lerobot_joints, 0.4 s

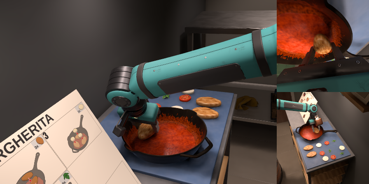R joints -20 15 94 -32 74 99, 791 147 51, 18 -47 -86, 94 35 0, 51. Camera 294 636 518, 66 -61 -44, -71 -70 -8
{"j1.pos": -20.1, "j2.pos": 15.1, "j3.pos": 93.7, "j4.pos": -31.9, "j5.pos": 73.5, "j6.pos": 99.4, "grip.pos": 47}

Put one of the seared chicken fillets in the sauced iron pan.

{"j1.pos": -20.0, "j2.pos": 15.1, "j3.pos": 93.8, "j4.pos": -31.9, "j5.pos": 73.4, "j6.pos": 99.3, "grip.pos": 42}
